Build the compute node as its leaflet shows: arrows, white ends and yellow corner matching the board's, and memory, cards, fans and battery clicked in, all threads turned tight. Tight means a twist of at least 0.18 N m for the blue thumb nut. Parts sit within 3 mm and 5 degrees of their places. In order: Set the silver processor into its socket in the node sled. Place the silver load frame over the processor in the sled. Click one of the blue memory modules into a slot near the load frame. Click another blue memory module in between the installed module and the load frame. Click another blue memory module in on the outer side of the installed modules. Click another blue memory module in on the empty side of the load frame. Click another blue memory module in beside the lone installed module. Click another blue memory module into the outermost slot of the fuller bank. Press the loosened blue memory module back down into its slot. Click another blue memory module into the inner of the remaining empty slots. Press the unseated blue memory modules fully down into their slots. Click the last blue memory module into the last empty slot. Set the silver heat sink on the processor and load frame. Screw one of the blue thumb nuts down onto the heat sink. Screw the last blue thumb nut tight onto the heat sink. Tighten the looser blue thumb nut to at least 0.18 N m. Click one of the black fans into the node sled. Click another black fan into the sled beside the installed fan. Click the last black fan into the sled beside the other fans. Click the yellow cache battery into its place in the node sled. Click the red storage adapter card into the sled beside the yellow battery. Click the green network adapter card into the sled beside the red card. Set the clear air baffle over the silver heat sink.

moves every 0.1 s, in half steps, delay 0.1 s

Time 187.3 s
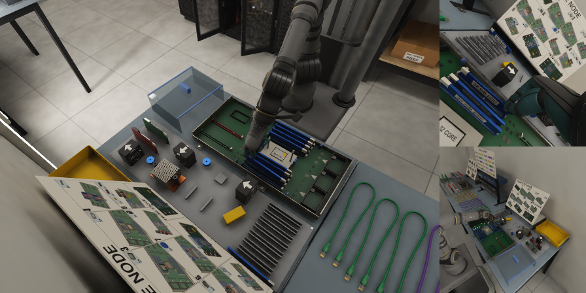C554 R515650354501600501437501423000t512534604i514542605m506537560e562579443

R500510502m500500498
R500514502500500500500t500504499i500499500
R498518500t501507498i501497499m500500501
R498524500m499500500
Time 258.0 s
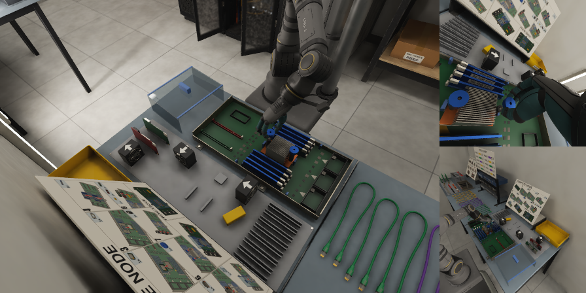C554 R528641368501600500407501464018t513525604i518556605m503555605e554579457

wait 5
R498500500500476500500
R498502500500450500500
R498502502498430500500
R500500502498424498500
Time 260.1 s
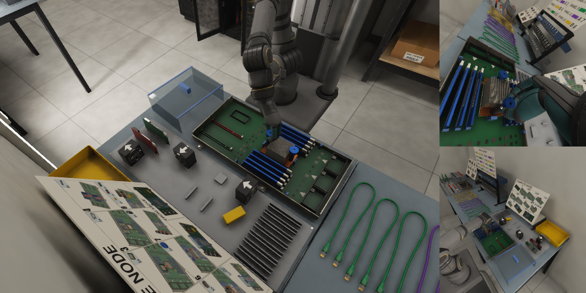C554 R528642369501600500533500406018t513525604i518556605m503555605e535582467

R498506500500448502500
R498510500500470502500
R498510500
hold
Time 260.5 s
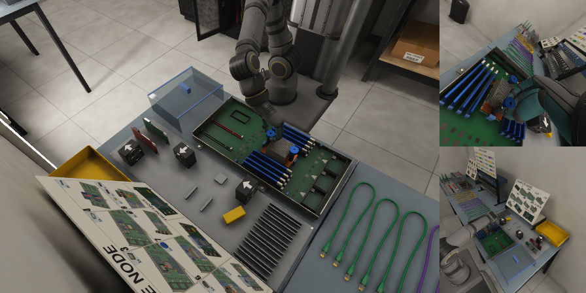C554 R528643369501600500564500423018t513525604i518556605m503555605e529583461

hold
hold
R500506500
R500512500500506500500
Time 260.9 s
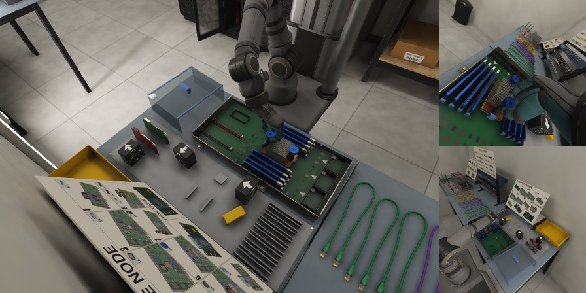C554 R528644369500600500565500424018t513525604i518556605m503555605e529583461

R500512500500530500500
R500506500500558500500
R500502500500588500500
R500500500500606500500
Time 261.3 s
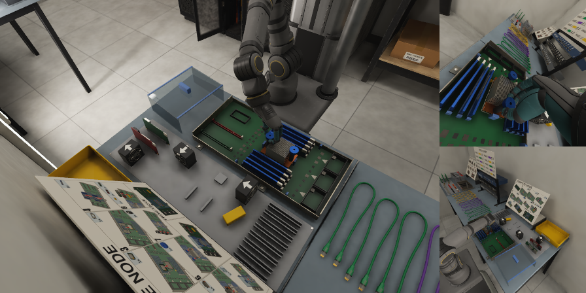C554 R528646369500600500547500412018t512525604i518555605m503555605e532582463

R500500500500616500500
R500500500500618498500
R500502500500618498500
R500502500500620498500
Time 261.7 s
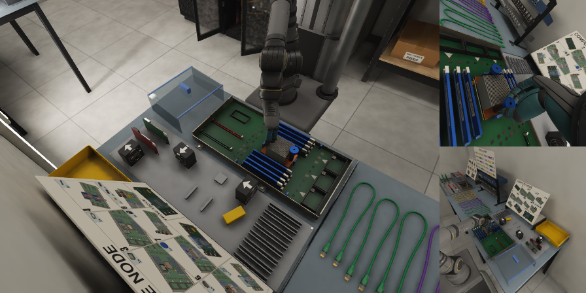C554 R529646369501600500479500402018t512525604i518555605m503555605e546581469

R500502498502622500500e544492459
R500502498500618500500
R500500498500582500500
R500500500498542500500
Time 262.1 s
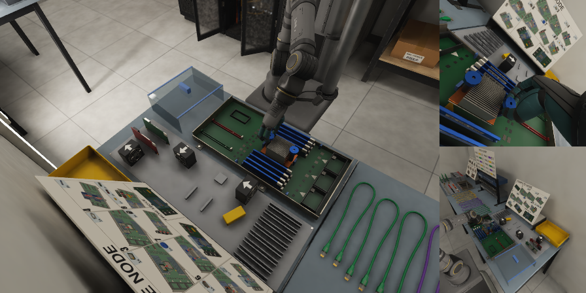C554 R529646368501600500420501440017t512525604i518555605m503555605e555579463

R500500500500514500500t504516495m500495498
hold
hold
hold
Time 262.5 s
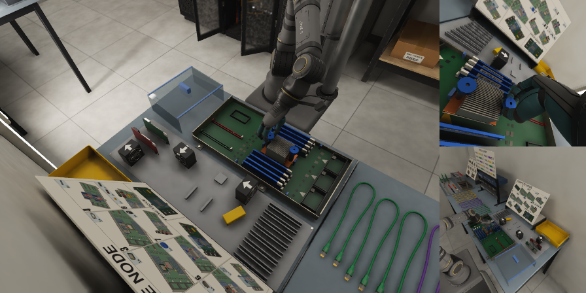C554 R529646368500600499414500450017t512525604i518555605m503554604e556579460

Rt503512497i499491498m500496499
Rt501504499i500497499m500499500
Rt500499500i500501500m500501500
Rt500499500i500501500m500501500
Rt500498500i500501500m500502500
Rt500498500i500502500m500502500
Rt500493500i500505500m500506500
Rt500493500i500507500m500507500
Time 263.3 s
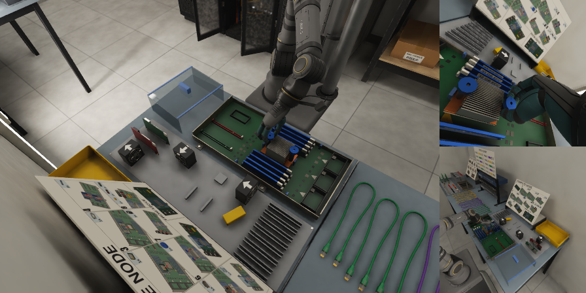C554 R529646368501600499414500450024t512522604i518559605m503558605e556579460

Ri499504500m501505500
hold
R496500498
R487500495
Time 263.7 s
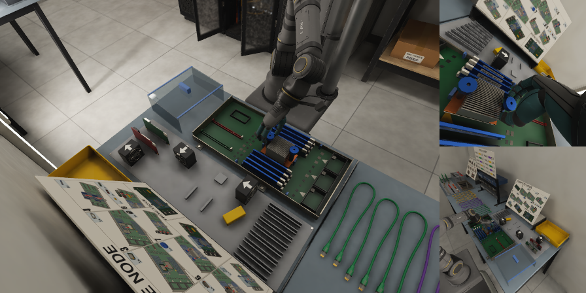C554 R529646368501600499414500450035t512516604i518564605m504564605e556579460

R479500490
R481500478
R488502469
R486502467
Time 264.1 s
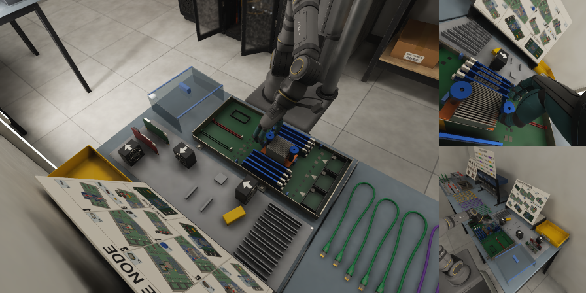C554 R526646366501600499414500450039t511512604i517564605m504564605e555579458

R478502470500500502500t502505500
R466500482t502507500
R459500495t501508500
R461500511t498509499
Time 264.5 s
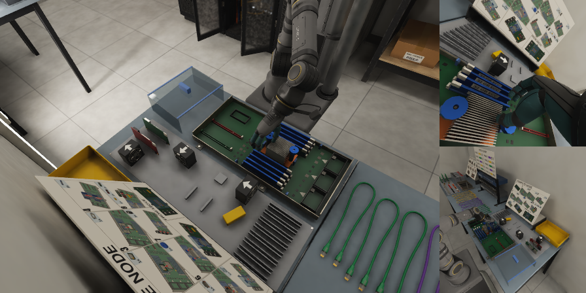C554 R523646361500600500414500450040t516511605i517564605m504564605e554579453

R470500524
R488502536t494504499
R506502538t493499500
R520502532t494496500
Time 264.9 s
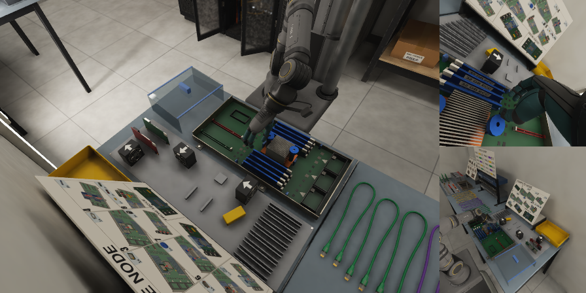C554 R519646365500600499414500450028t515523603i517564605m504564605e554579455

R529502521t495492501
R532500502t498490501
R531500488t500490502
R523500475t503491501
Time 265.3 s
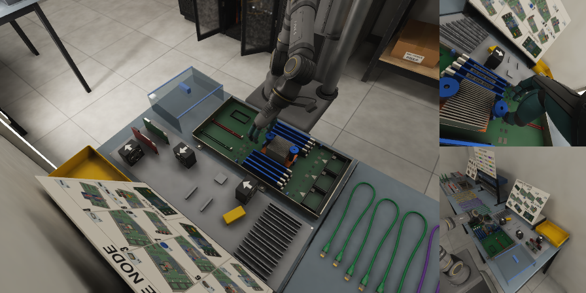C554 R523646368500600500414500450032t506519603i517564605m504564605e555579459

R514500468t507494501
R498500466t510498501
R484500470t510503501
R470500481t508507501
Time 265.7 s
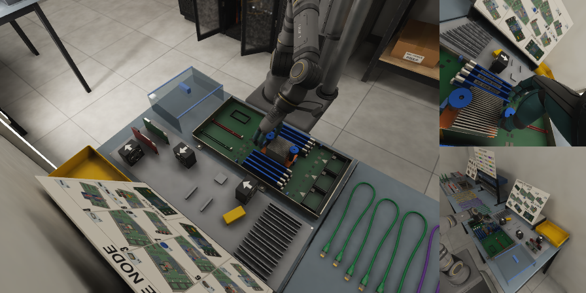C554 R526646363500600500414500449045t511506605i517564605m504564605e554579455

R461500492t504509500
R463500508t501510500
R472502523t498508499
R488502536t494507499
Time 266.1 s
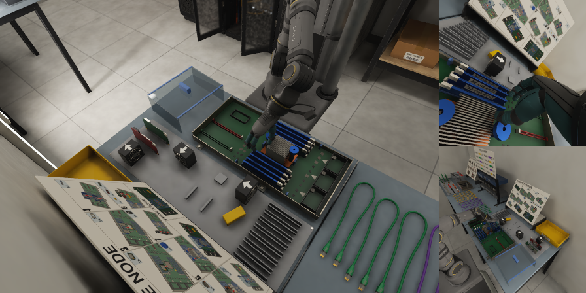C554 R520646362500600499414500450037t520514605i517564605m504564605e553579452

R502502538t493503499
R520502532t491498500
R529502521t493493501
R535502504t495489502
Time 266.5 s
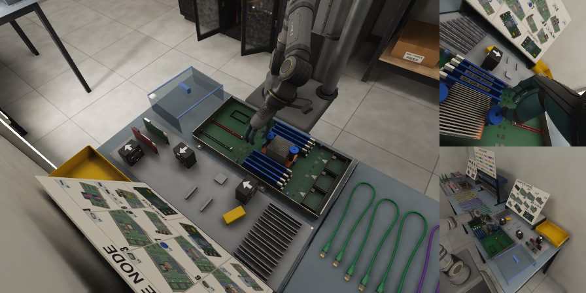C554 R520646368500600499413500450025t512526603i517564605m504564605e555579458

R533502488t499487502
R525500475t502489501
R514500466t507492501
R498500466t509497501
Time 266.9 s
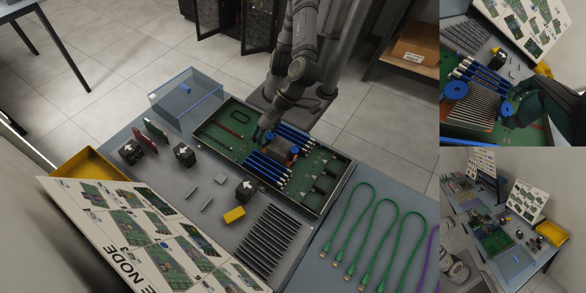C554 R525646366500600500414500449040t504511604i517564605m504564605e555579458

R484500470t510502501
R470500481t508506500
R461500494t505509500
R463500508t501511499
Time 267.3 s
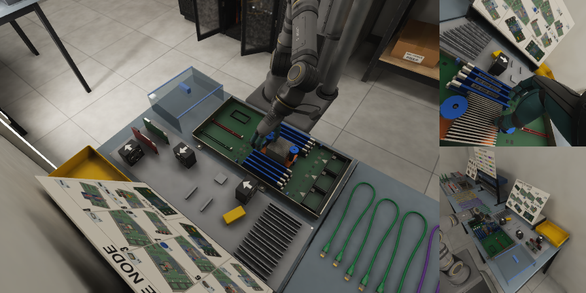C554 R523646362500600500414500450045t517506605i517564605m504564605e554579453

R470500524t497511499
R488502534t494509499
R505502540t493504500
R518502534t491498501
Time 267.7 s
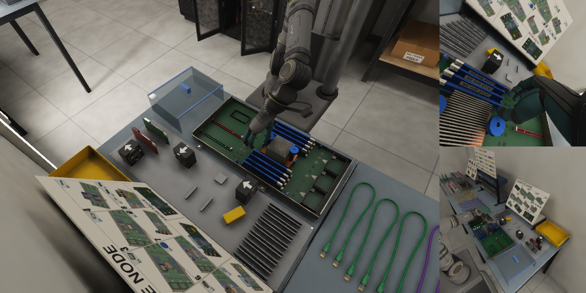C554 R519646365500600499413500450028t520523603i517564605m504564605e554579455

R529502523t491492502
R535502506t493487502
R540502493t497486502
R536502494t501487501
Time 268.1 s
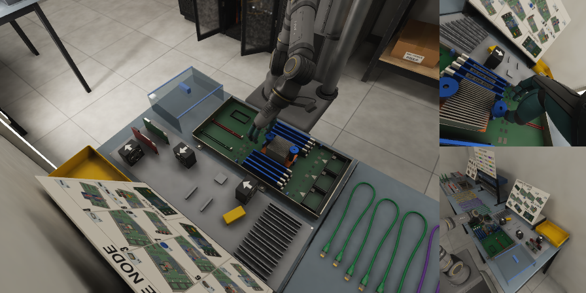C554 R523646369500600500414500450030t507521603i517564605m504564605e556579459

R528500501t505491501
R517500504t506496501
Rt504502500
Rt503504500
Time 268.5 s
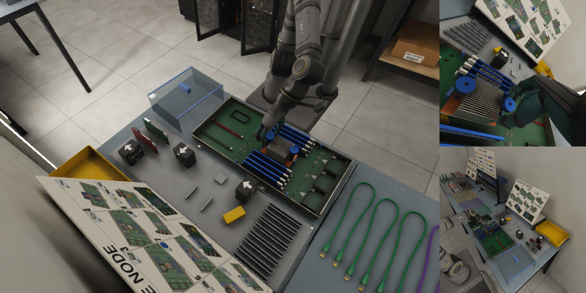C554 R528646368500600499414499450041t511510605i517564605m504564605e556579460

hold
R498500500
hold
R489500495t500501500
R483500490
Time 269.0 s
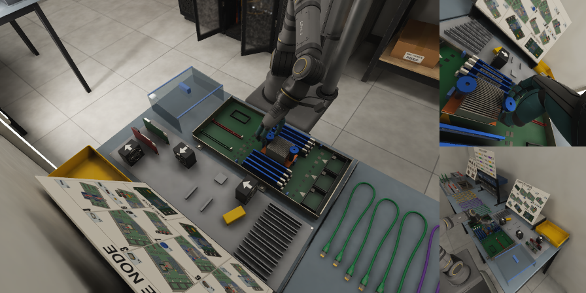C554 R528646368500600500414500450037t513514605i517564605m504564605e556579460

R483500478
R488500469
R488500467
R478502470t502506500
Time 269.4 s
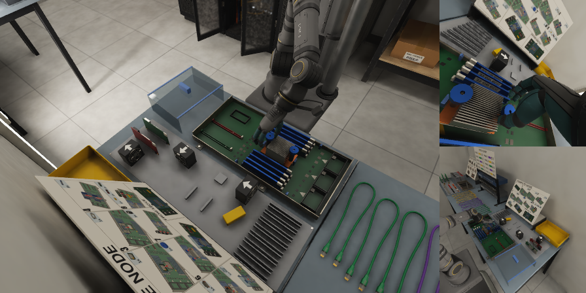C554 R526646365500600500414500450041t511510605i517564605m504564605e555579456

R468500482
R459500495t500509499
R461500511t498509499
R470500524t495507499
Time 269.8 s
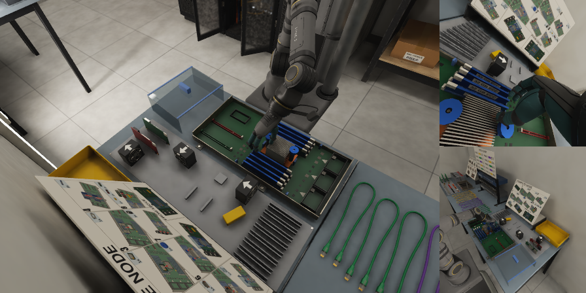C554 R521646361500600500414500450036t517515605i517564605m504564605e554579452

R488502536t494503499
R506502538t494499500
R520502532t495496500
R528502519t496493501
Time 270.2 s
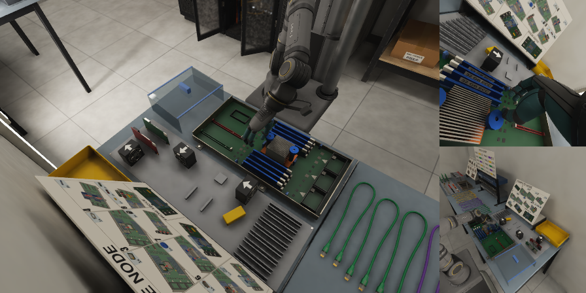C554 R519646366500600499414500450028t513523603i517564605m504564605e555579456

R532500502t499491501
R531500488t501490501
R523500475t503491501
R514500468t507493501
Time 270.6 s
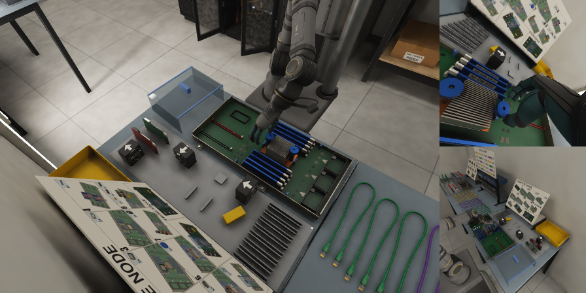C554 R524647368500600500414500450036t504515603i517564605m504564605e556579458

R498500466t510498501
R484500470t511503501
R470500481t509508501
R459500493t505511500
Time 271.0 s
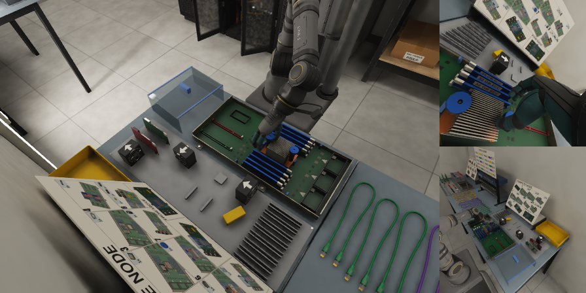C554 R525647362500600500414500449044t515507605i517564605m504564605e554579454

R457500511t501509500
R459500525t497508500
R477502543t494505500
R500502552t493501500
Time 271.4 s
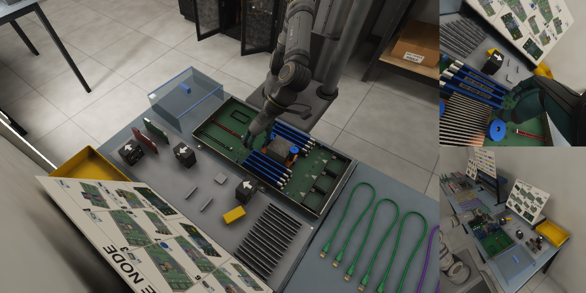C554 R518647364500600500413500450034t518517605i517564605m504564605e554579453

R529500545t496498500
R546498529t497497500
R553498504
R549498484
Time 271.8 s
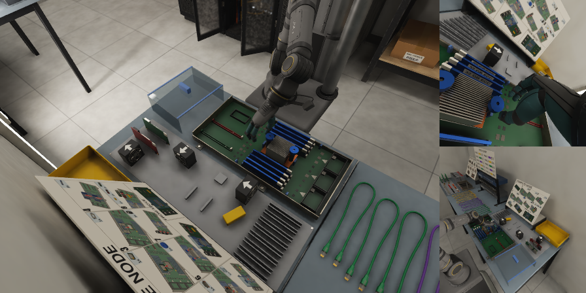C554 R523647371500600499414499450035t513516605i517564605m504564605e557579461

R532500480
hold
hold
hold
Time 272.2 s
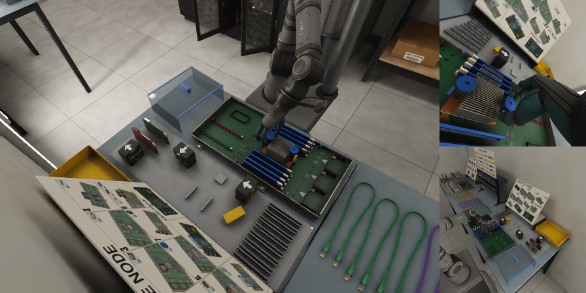C554 R528647368500600500414500450035t513516605i517564605m504564605e557579460

R498484500
R498468500
R498456498
R498458498
R498470500
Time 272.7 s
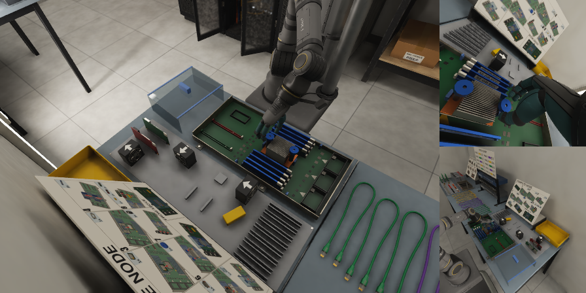C554 R528642368500600499414499450035t513516605i517564605m504564605e557579461

R498486500
hold
hold
B500501500
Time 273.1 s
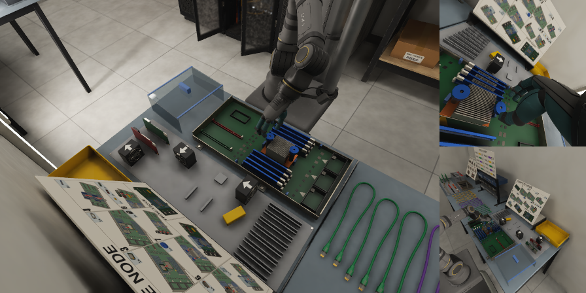C554 R528639368500600500414500450035t513516605i517564605m504564605e557579461

B500509500
B500519500
B501525500
R502500498 B501518500
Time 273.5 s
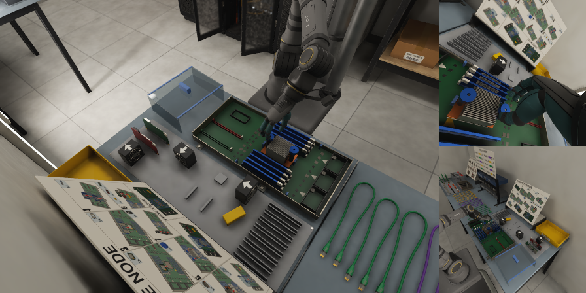C554 R532639365500600499414500450035t513516605i517564605m504564605e560579459

hold
R494498505500500498500
hold
hold
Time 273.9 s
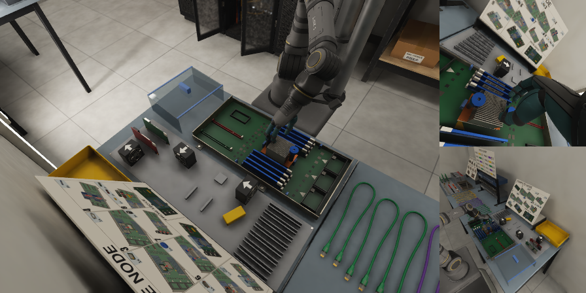C554 R534639363500600500414500450035t513516605i517564605m504564605e563579456

hold
hold
R496500500500488500500
R496500502500472500500
R493498505500450500500
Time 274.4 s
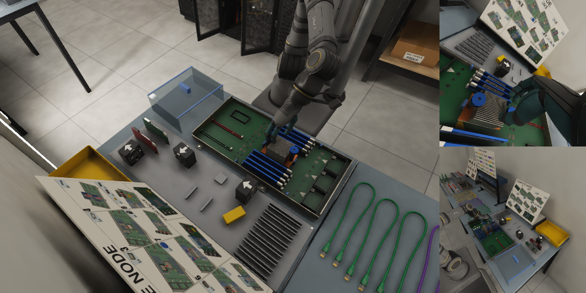C554 R534639363500600500414500448035t513516605i517564605m504564605e563579456

R493498507500434500500
R491498507500422500500
R489498507500416500500
R489498507500414500500
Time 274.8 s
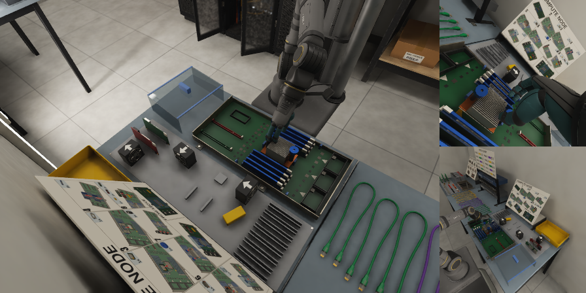C554 R533639364500600500438500421035t513516605i517564605m504564605e562580463

R489498505498412500500
R489498505498412500500e440506507
R489498507498412500500e439504497
R489500507500412500500e444504482
